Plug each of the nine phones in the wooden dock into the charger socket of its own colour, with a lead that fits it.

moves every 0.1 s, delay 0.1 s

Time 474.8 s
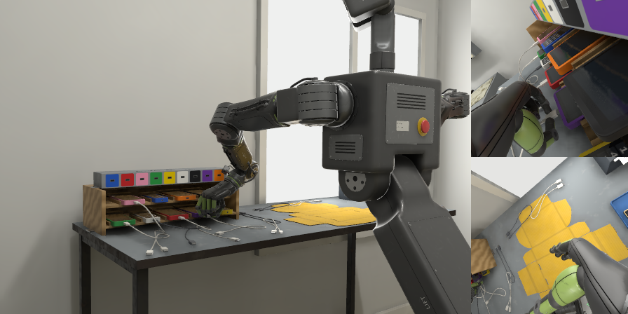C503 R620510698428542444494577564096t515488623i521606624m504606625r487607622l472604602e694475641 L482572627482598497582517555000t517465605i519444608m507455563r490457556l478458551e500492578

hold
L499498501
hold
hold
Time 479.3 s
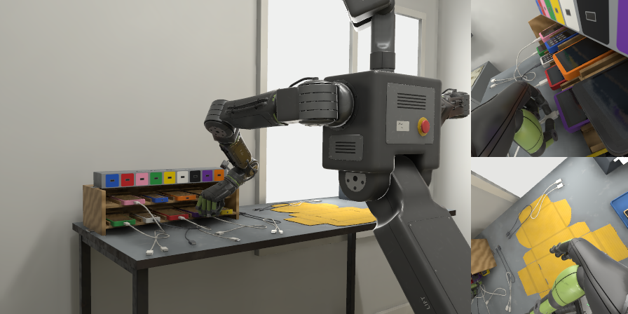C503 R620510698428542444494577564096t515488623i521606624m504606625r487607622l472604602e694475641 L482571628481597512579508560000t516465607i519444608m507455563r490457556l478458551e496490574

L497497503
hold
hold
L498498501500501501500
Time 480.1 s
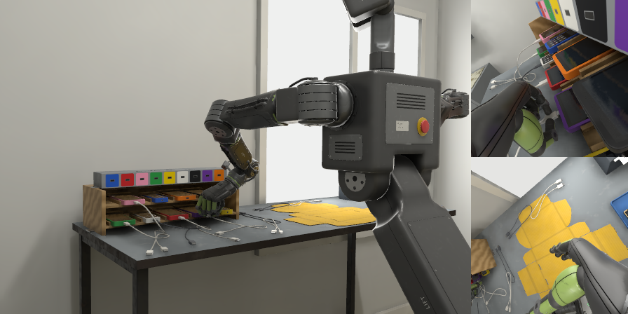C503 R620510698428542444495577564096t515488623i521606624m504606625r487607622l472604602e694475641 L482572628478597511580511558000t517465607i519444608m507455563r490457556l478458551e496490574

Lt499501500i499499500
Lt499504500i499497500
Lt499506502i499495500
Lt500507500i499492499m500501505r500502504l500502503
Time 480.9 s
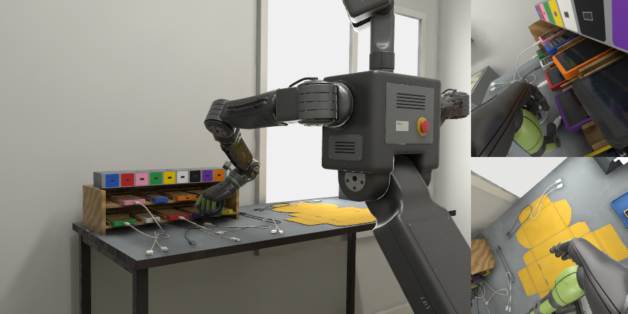C503 R620510698428542444495577564096t515488623i521606624m504606625r487607622l472604602e694475641 L482571627477597511581513557011t517472607i518435607m507458571r490460562l479460556e496490574

L503499494m500499503r500500502l500500502
L505500491500502500500r500500502
L506500489r500500502
L504500492501501500500t500499500r500500502l501500501
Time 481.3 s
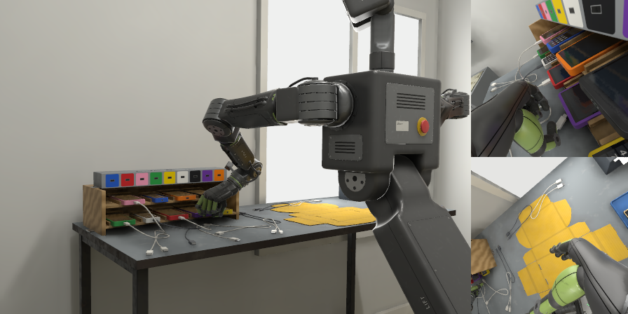C503 R620510698428542444494577564096t515488623i521606624m504606625r487607622l472604602e694475641 L484572625478597511582513555010t517471607i518435607m507457574r490460564l478460558e495489573

Lr500500502
L500499498
Lt500496500i500504501l500501501
Lt500496498i500503499m500500499r500500499l500501500
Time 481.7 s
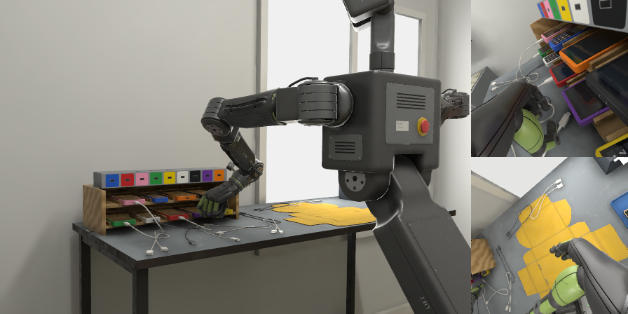C503 R620510698428542444494577564096t515488623i521606624m504606625r487607622l472604602e694475641 L484572624477597512583513555008t517470607i518436608m507457574r490460566l479461559e494489572

Lt500497500i500503500m499500500r499500500
Lt501496498i501505498m500500499r500500499l500500499
Lt500500501i500501501m500500501r500500501l500500501
Lt501497498i501505498m500500499r500500499l500500499
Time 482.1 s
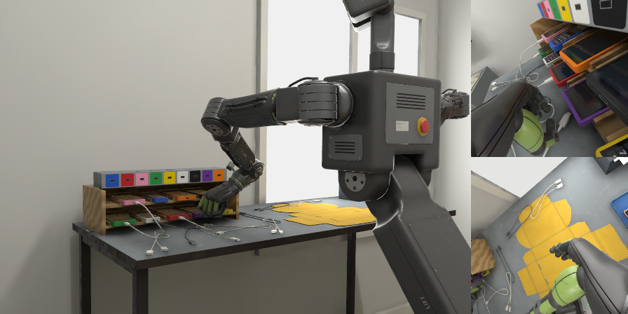C503 R620510698428542444495577564096t515488623i521606624m504606625r487607622l472604602e694475641 L484572624478597512583513555002t518465605i518440607m506457573r490460565l479461559e494489572

Lt500502501i500499501m500500501r500500501l500500501
L500499499
hold
hold
L501495499502497500500t500506501i499494500
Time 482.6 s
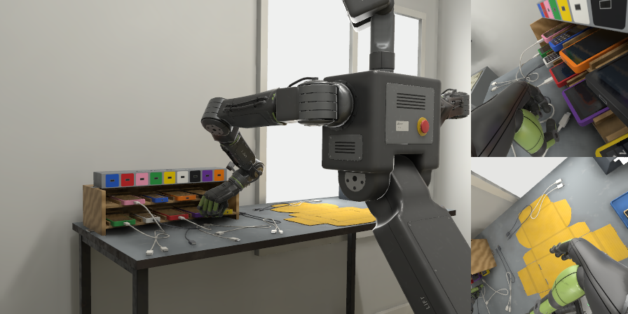C503 R620510698428542444495577564096t515488623i521606624m504606625r487607622l472604602e694475641 L484572624478597512583513555004t518467606i518440608m506457574r490460566l478461560e494489572

L503492499505493501500
L504491499507490502500t499504500
L504492499509488502500
L505495500510486503500
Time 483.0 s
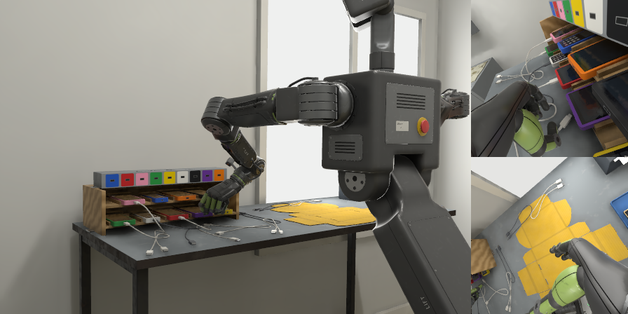C503 R620510698428542444494577564096t515488623i521606624m504606625r487607622l472604602e694475641 L486568624473595518574508567012t517472607i517434608m506457574r490460566l478461560e494489572

L505499500510486503500
L505503500508488503500
L504506499506490503500
L504506499505492502500
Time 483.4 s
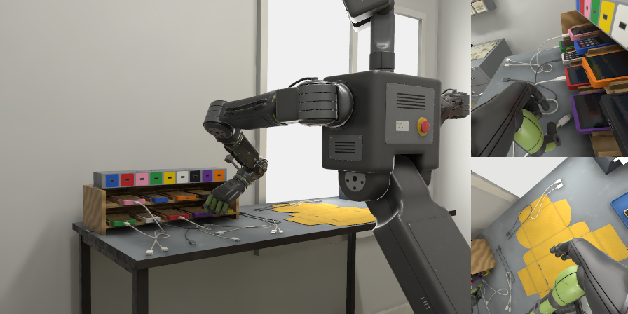C503 R620510698428542444495577564096t515488623i521606624m504606625r487607622l472604602e694475641 L487569625466591523561503579012t517472607i517434608m506457574r490460566l478461560e495491573

L503505499505494502500
hold
L500500499
hold
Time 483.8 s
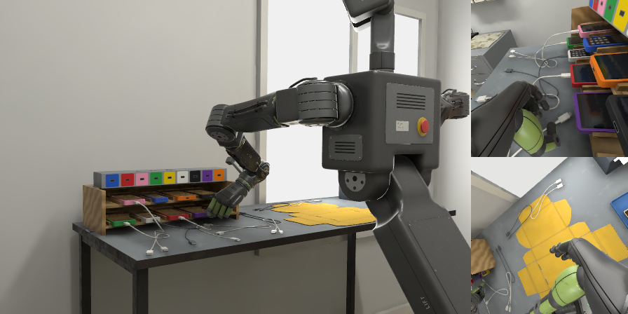C503 R620510698428542444495577564096t515488623i521606624m504606625r487607622l472604602e694475641 L488571625462589525555500584012t517472607i517434608m506457574r490460566l478461560e497494574

hold
L494504502497504496500
L489508505495507493500
L487511505494508492500
L489512505494508492500
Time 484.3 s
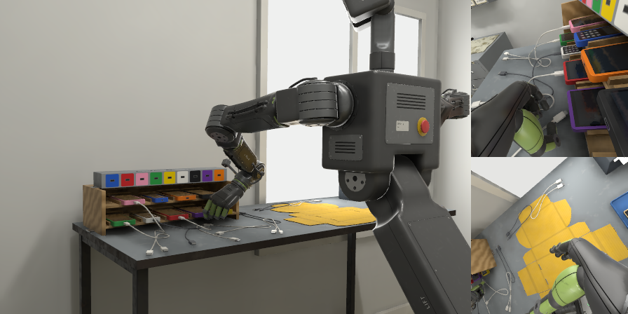C503 R620510698428542444495577564096t515488623i521606624m504606625r487607622l472604602e694475641 L485575627471593522562500579012t517472607i517434608m506457574r490460566l478461560e496494574

L493511503496505495500
L498509500
L500508499
L500506499
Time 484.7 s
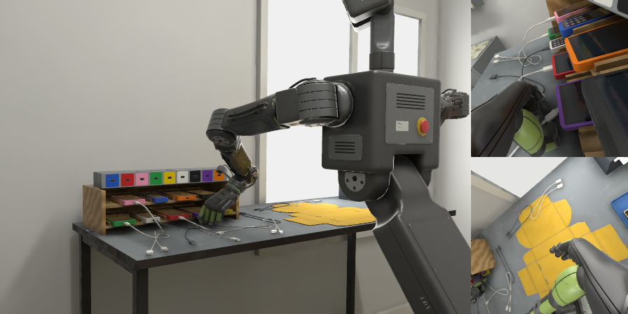C503 R620510698428542444495577564096t515488623i521606624m504606625r487607622l472604602e694475641 L483579628477595520565500576012t517472607i517434608m506457574r490460566l478461560e497496574

hold
Lt501501501
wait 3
L500501498t500496501i500505500
hold
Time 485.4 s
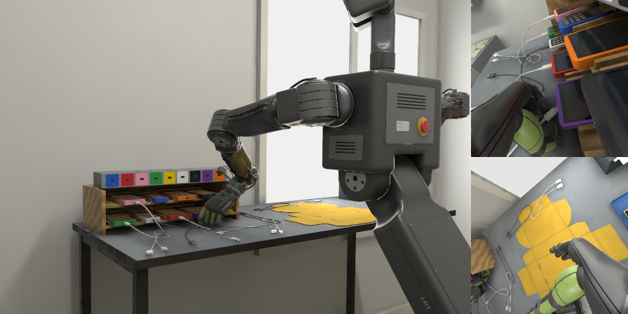C503 R620510698428542444494577564096t515488623i521606624m504606625r487607622l472604602e694475641 L483580628477595520565500576011t517471606i517434608m506457574r490460566l478461560e497497575

Li500505500
L499501498t500497500i501505500
Li501505500
Lt500497500i501505500
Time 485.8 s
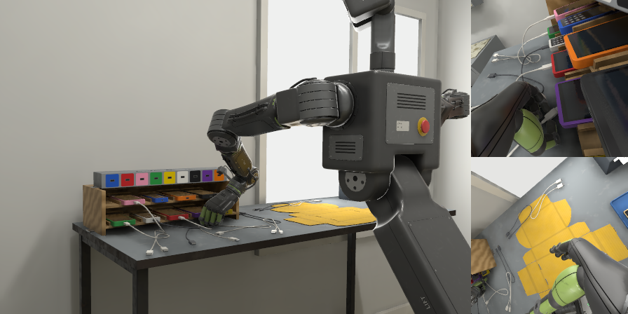C503 R620510698428542444495577564096t515488623i521606624m504606625r487607622l472604602e694475641 L483579628477595520565500576006t517469606i518439608m506457574r490460566l478461560e497497575

Lt500497500i500505499
Lt500499499i500503498r500500499l501500499
L500501498t500494497i501507496m500500497r500500497l501500497
Lt501490495i502511494
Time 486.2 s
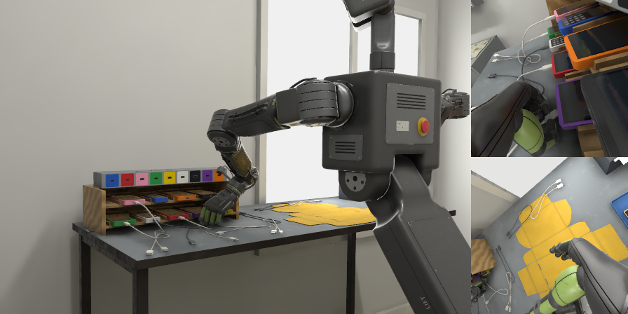C503 R620510698428542444494577564096t515488623i521606624m504606625r487607622l472604602e694475641 L483579628476595520565500576003t517467606i518442608m506457574r490460566l478461560e497497575

L501500498t501489495m500500497r500500497l501500497
L502497496i502511494m500500497r500500497l501500497
L504493493m500500497r500500497
L505489491t501491496i502510495m500500497r500500497l500500498
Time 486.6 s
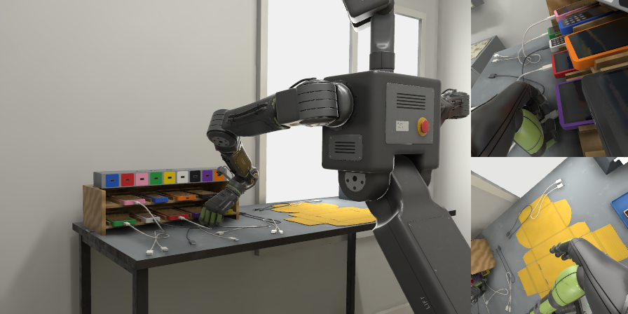C503 R620510698428542444495577564096t515488623i521606624m504606625r487607622l472604602e694475641 L483579628476595520565500576001t517466606i518443608m507457570r490460562l479461556e497497574

L505486491t501494498i501507497m500500497r500500497l500500498
L503484494t501495498i501506497m500500497l500499498
L501484497m500500497r500499498l500499498
L499489499m500500497r500499498
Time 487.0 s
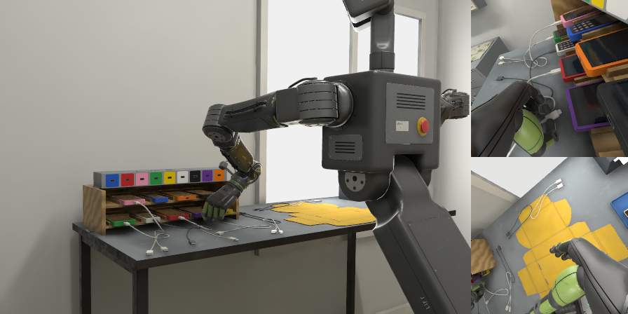C503 R620510698428542444494577564096t515488623i521606624m504606625r487607622l472604602e694475641 L486574625476595520565500576001t517466606i518443609m507457566r490460559l479461553e494493572

Lm500499498l500499499
hold
Lm500499499r499499499l500499499
L502499498
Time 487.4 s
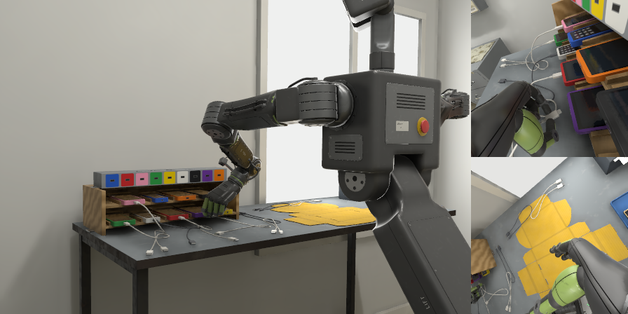C503 R620510698428542444495577564096t515488623i521606624m504606625r487607622l472604602e694475641 L485571625476595520565500576002t517466606i518443609m507456563r490460557l478459552e494492572

L511497496500497500500
L521497494501494500500r500498499
L526503493501492500500
L526510493500491500500
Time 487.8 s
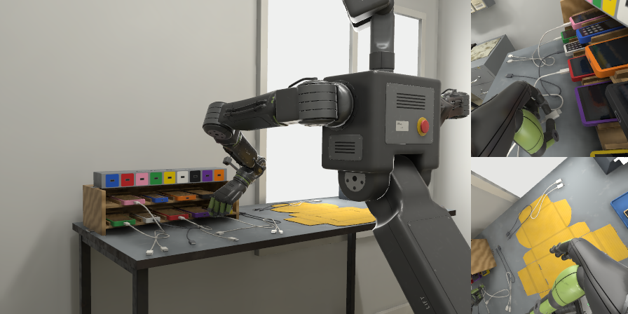C503 R620510698428542444494577564096t515488623i521606624m504606625r487607622l472604602e694475641 L491571623475595519560500580002t517466606i518443609m507455563r490458556l478459551e495492573

L517513495500494500500
L506514497
L500512498
L500509498
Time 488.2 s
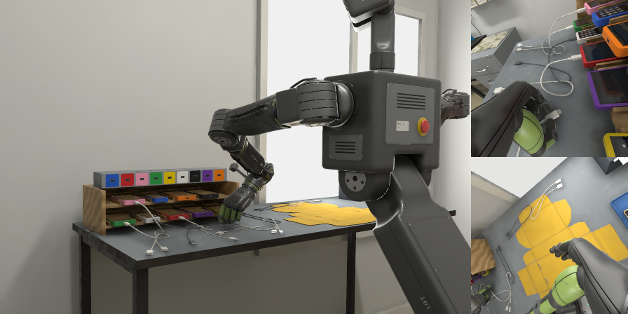C503 R620510698428542444495577564096t515488623i521606624m504606625r487607622l472604602e694475641 L497578622474595517554500584002t517466606i518443609m507455563r490457556l478459551e498497576

hold
L500500499
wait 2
Lt500496498i501505497
Lt500499499i500502499
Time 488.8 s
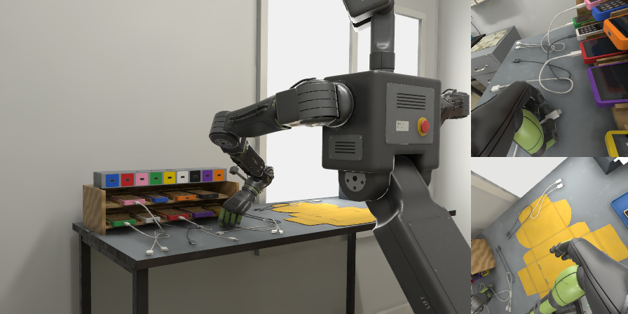C503 R620510698428542444494577564096t515488623i521606624m504606625r487607622l472604602e694475641 L498579622474595517554500584002t517466606i518443609m507455563r490457556l478459551e499498576

Lt500501500i500499500
Lt500504501i499497500
Lt500506501i499495500
Lt500508500i499491499m500501505r500502504l500500503
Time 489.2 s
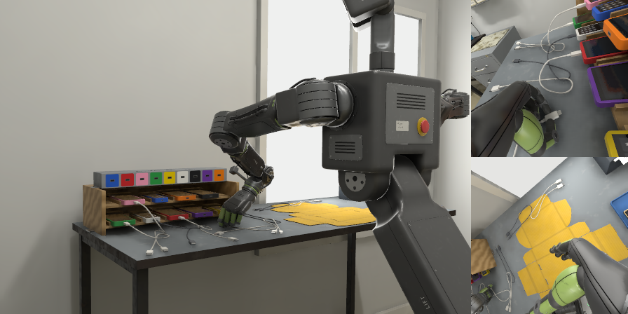C503 R620510698428542444495577564096t515488623i521606624m504606625r487607622l472604602e694475641 L498579622474595517555500584004t517467606i518442609m507455563r490457556l478459551e499498576

Lt500503499i499493499m500502507r500501504l500501503
Li499496499m500501508r500502507l501502506
Lm500500506
L500496499i500501500m500499504r500500504l500500503
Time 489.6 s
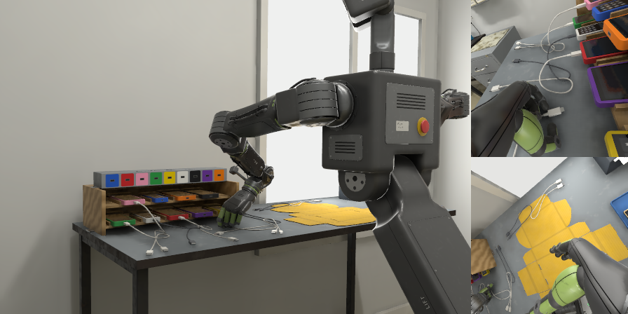C503 R620510698428542444495577564096t515488623i521606624m504606625r487607622l472604602e694475641 L498579622474595517554500584013t517473606i517433608m507457571r490459562l479460556e499498576

L500491498r500500502l500500502
L503487496r500500502l500500502
L507486494m500500501
L510486492r500500501
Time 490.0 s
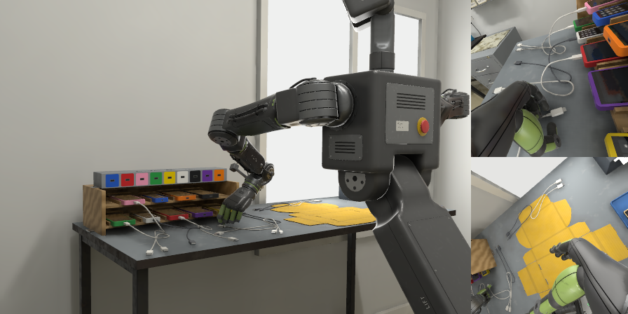C503 R620510698428542444495577564096t515488623i521606624m504606625r487607622l472604602e694475641 L498576621474595517555500584013t517473606i517434608m507456573r490460565l478461559e498496575

L512487491
L508492493
hold
L500499499
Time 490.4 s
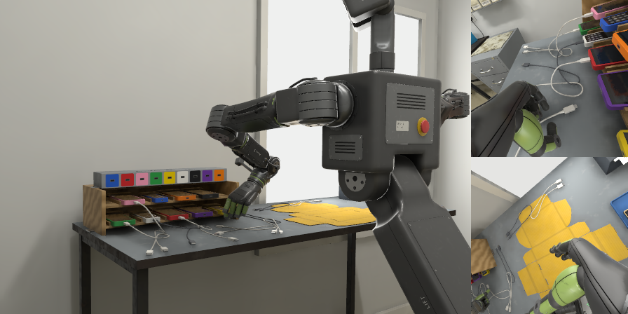C503 R620510698428542444494577564096t515488623i521606624m504606625r487607622l472604602e694475641 L503571618474595517555500584013t517473606i517434608m507456574r490459566l478461559e496494574

hold
hold
L492503501496501494500
L483507503492501489500
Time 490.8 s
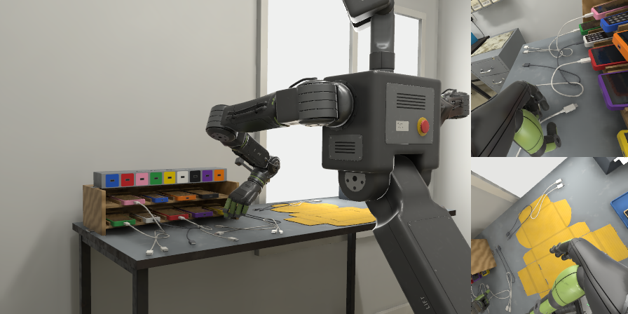C503 R620510698428542444495577564096t515488623i521606624m504606625r487607622l472604602e694475641 L503571618474595517555500584013t517473606i517434608m507456574r490459566l478461559e496494574

L479509503491501486500
L480510503491502486500
L486511502494501491500
L494512501497501496500
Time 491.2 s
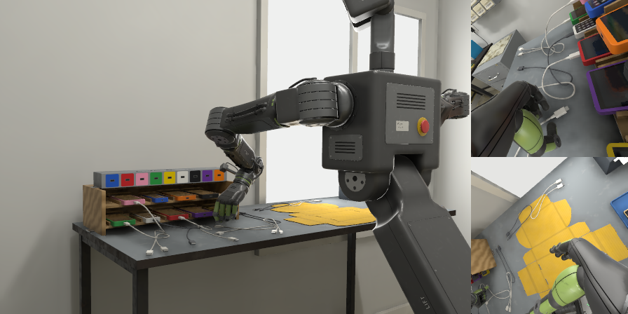C503 R620510698428542444495577564096t515488623i521606624m504606625r487607622l472604602e694475641 L495575620493600505556500583013t517473606i517434608m507456574r490459566l478461559e496496574

L498510499
L500507499
L500503499
hold
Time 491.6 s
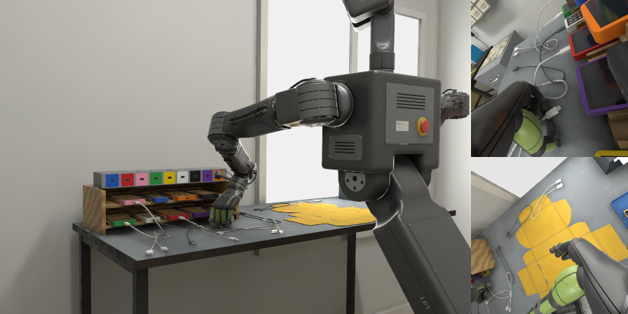C503 R620510698428542444494577564096t515488623i521606624m504606625r487607622l472604602e694475641 L494580620497600502557501582012t517473606i517434607m507456574r490459566l478461559e498499574

Lt500500501
hold
Li500500501
hold
Lt501495501i501505501
L500501499
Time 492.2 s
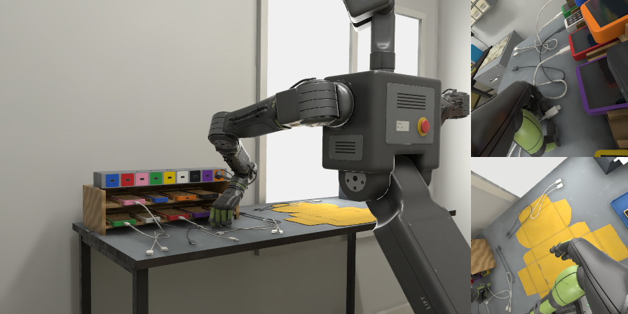C503 R620510698428542444494577564096t515488623i521606624m504606625r487607622l472604602e694475641 L494580620497600502557500582012t517472606i517434608m507456574r490459566l478461559e498499574

Li500505500
L500501498i500505500
Lt500498500i500505500
Lt500498500i501505500
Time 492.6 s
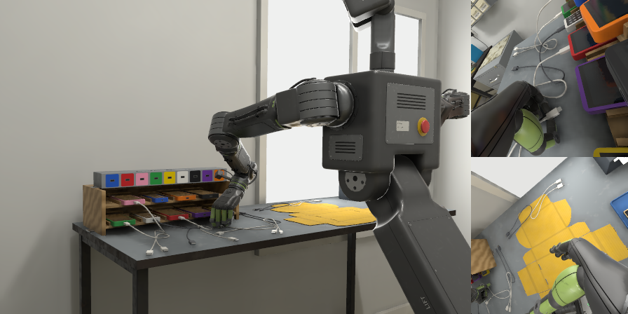C503 R620510698428542444495577564096t515488623i521606624m504606625r487607622l472604602e694475641 L494579621497600502557500582004t518468607i518441608m507456574r490459566l478461559e498499575

Lt500497500i501505500
Lt500500499i500502499
Lt501495497i501505497m500500498r500500498l501500498
Lt501491495i501508495m500500497r500500497
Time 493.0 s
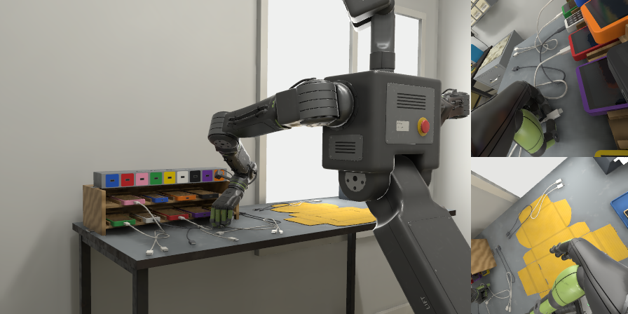C503 R620510698428542444494577564096t515488623i521606624m504606625r487607622l472604602e694475641 L494580620497600502557500582002t518467606i519443607m507456574r490459565l479461559e498499574

Lt501490495i502509495m500500497l501500497
L500497499t501490496i502510495m500500497r500500497
L500493499m500500497r500500497l501500498
L500488499m500500497l500500498
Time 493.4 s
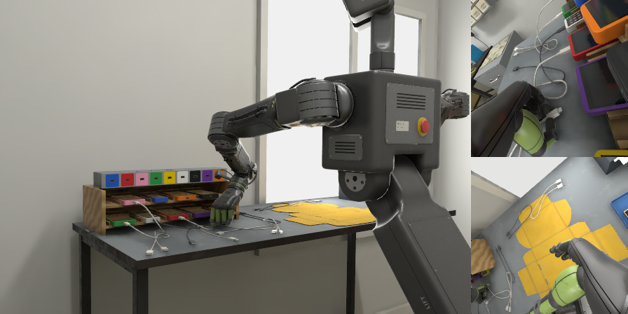C503 R620510698428542444495577564096t515488623i521606624m504606625r487607622l472604602e694475641 L494579620497600502557500582000t518465605i519444608m507456570r490460562l479461556e498499574

L500486498m500500497r500500497l500500498
L500484498
L500484498m500500497r500499497l500499498
L500490499
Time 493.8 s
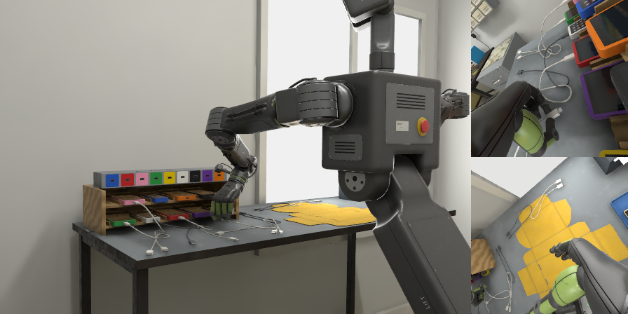C503 R620510698428542444495577564096t515488623i521606624m504606625r487607622l472604602e694475641 L494573620497600502557500582000t518465605i519444608m507456567r490460559l479461554e496495574

L500497499i502511494m500500497l500499498
L500499499m500499498r499499499
hold
L500499498t501489495i502512492r500499499l500499499
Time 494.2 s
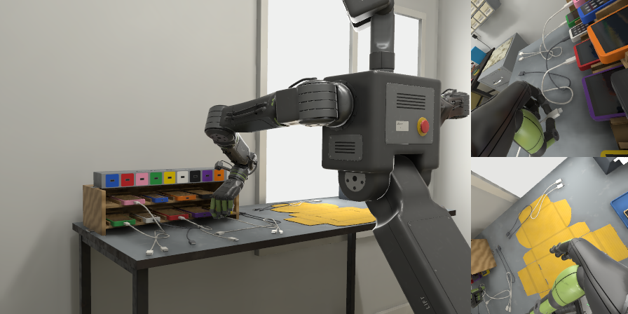C503 R620510698428542444495577564096t515488623i521606624m504606625r487607622l472604602e694475641 L494572620497600502557500582000t518465605i519444608m507456563r490458557l478459552e495494573

L500497494500504501500t501486493i502515490r500499499
L501495490500509502500
L501494487500512503500t502485492i504516489
L501494485500514504500t502485493m500500499
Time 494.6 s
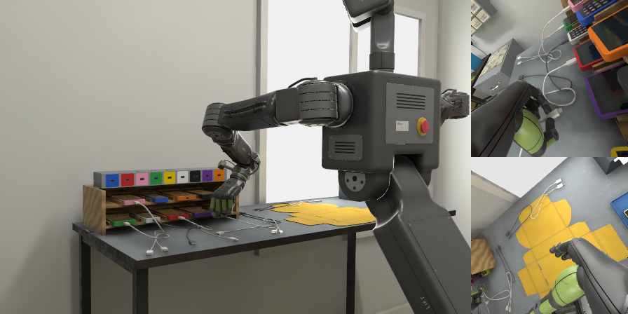C503 R620510698428542444494577564096t515488623i521606624m504606625r487607622l472604602e694475641 L494570617494600502566502575000t518465605i519444608m507455563r490458556l478458551e493491571

L499495486499518505500
L496496490499520505500
L492500500499514504500
L488503510500506502500
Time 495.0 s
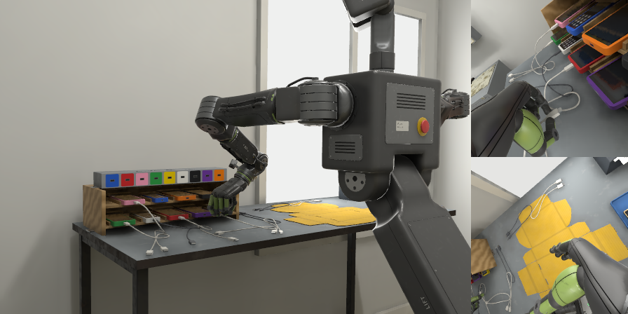C503 R620510698428542444494577564096t515488623i521606624m504606625r487607622l472604602e694475641 L493569613488599503582508557000t518465605i519444608m507455562r490458556l478458551e490488567

L487505514
L488505514
L490504512
L492503510
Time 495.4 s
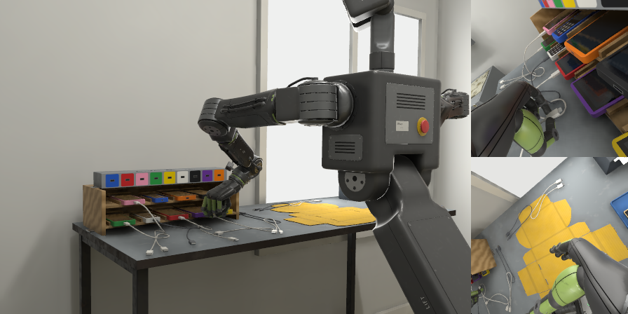C503 R620510698428542444495577564096t515488623i521606624m504606625r487607622l472604602e694475641 L487571620487599504583509555000t518465605i519444608m507455562r490458556l478458551e492489570

L495502505
hold
hold
hold
L497499503500501501500
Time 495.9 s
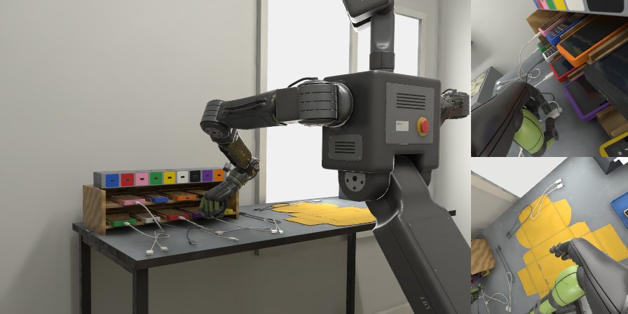C503 R620510698428542444495577564096t515488623i521606624m504606625r487607622l472604602e694475641 L486572622488599504583508555000t518465605i519444608m507455562r490458556l478458551e493491571

L495499506499501502500
L495499506498500502500
L496499505498500502500
L498499503
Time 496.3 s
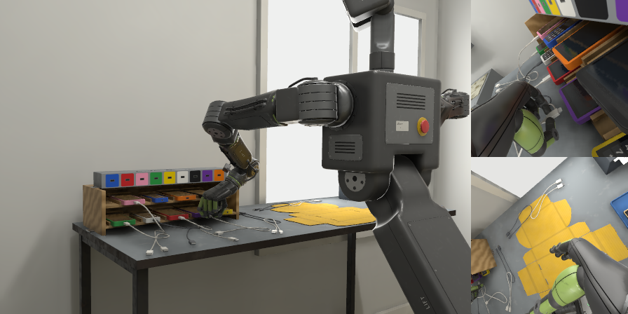C503 R620510698428542444495577564096t515488623i521606624m504606625r487607622l472604602e694475641 L484572625485599502583512554000t518465605i519444608m507455562r490458556l478458551e496492574

hold
hold
hold
L498498499
Lt501486494i504517488
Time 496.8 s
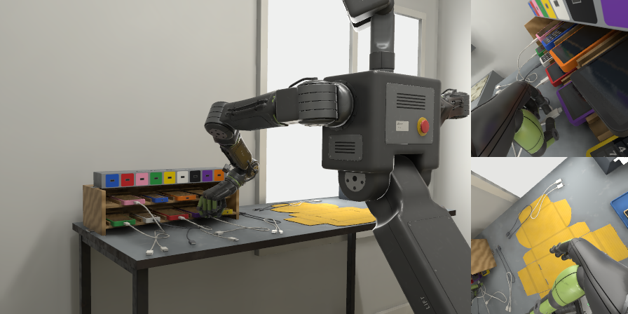C503 R620510698428542444495577564096t515488623i521606624m504606625r487607622l472604602e694475641 L483572625484599501583512554000t518465605i519444608m507455562r490458556l478458551e496492574

L498498500
L498499501500499500500
L498499501500498500500
L499499501500498500500
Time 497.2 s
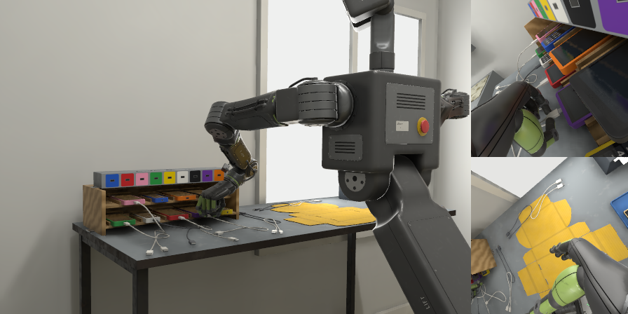C503 R620510698428542444495577564096t515488623i521606624m504606625r487607622l472604602e694475641 L483572626484599501583513555000t518465606i519444608m507455562r490458556l478458551e496492575

L499499501500498501500
L499499501501497501500
L499499501503497501500
L499499501504498502500
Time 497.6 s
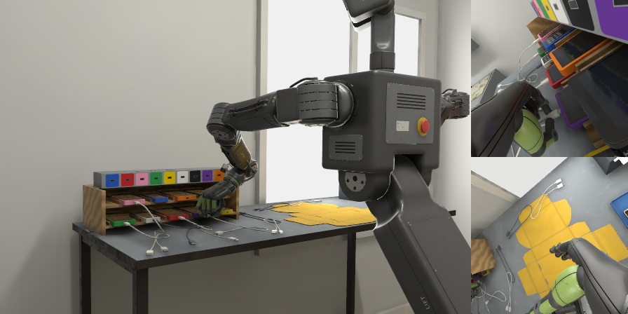C503 R620510698428542444494577564096t515488623i521606624m504606625r487607622l472604602e694475641 L482572626483599501581513557000t517465606i519444608m507455562r490458556l478458551e497492575

L499499501505499503500
L499499501504499503500
L498499501503499502500
hold
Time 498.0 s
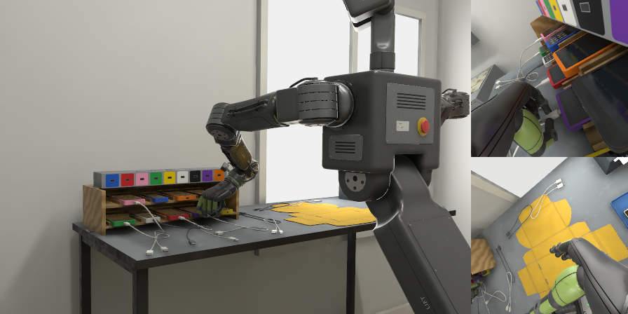C503 R620510698428542444494577564096t515488623i521606624m504606625r487607622l472604602e694475641 L482572627480598506579513560000t516465606i518444608m507455562r490458556l478458551e497493575

hold
L499498501
hold
hold
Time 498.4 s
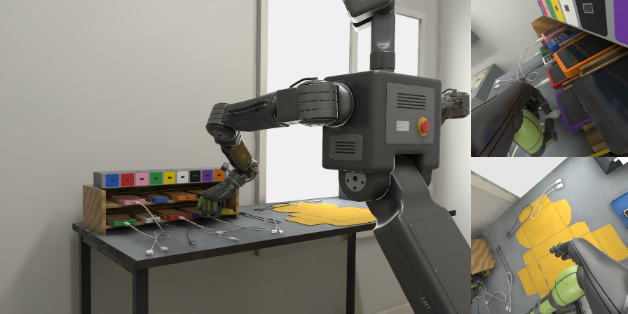C503 R620510698428542444494577564096t515488623i521606624m504606625r487607622l472604602e694475641 L482572627479598507578513561000t516465606i518444608m507455562r490458556l478458551e497493575

hold
Lt504486494i504517487
Lt504485494i504518486
L499499502501498502500t505482492i505520484
L499500503502495506500t504482491i505520483
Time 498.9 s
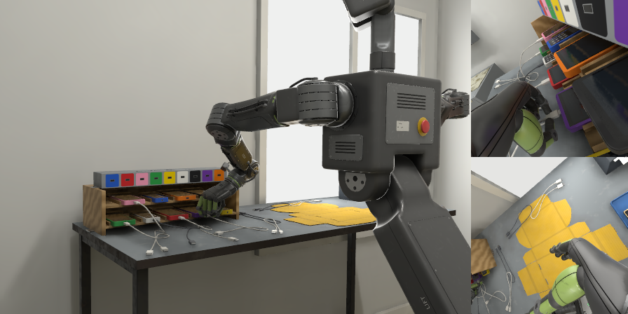C503 R620510698428542444494577564096t515488623i521606624m504606625r487607622l472604602e694475641 L482572627479598507578513561000t516465606i519444608m507455562r490458556l478458551e497493575

L498500504502494506500
L497498504501494503500
L497497504500496501500i505521483
L497498504500497501500
